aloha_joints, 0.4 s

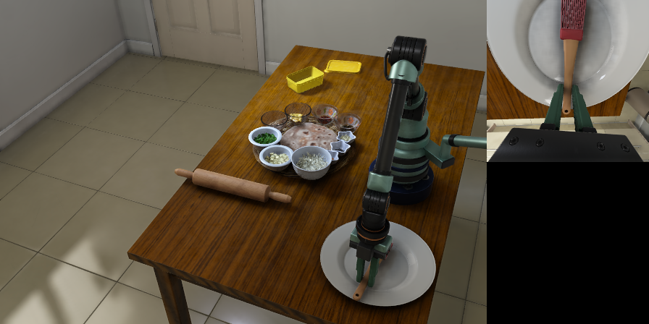R joints -40 30 117 29 8, 302 250 37, 6 5 -100, -52 85 1, 16. Camera 820 843 1017, -30 -72 -63, -90 43 -8
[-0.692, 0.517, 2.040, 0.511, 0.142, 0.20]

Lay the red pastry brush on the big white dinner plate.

[-0.689, 0.536, 2.035, 0.498, 0.139, 0.00]
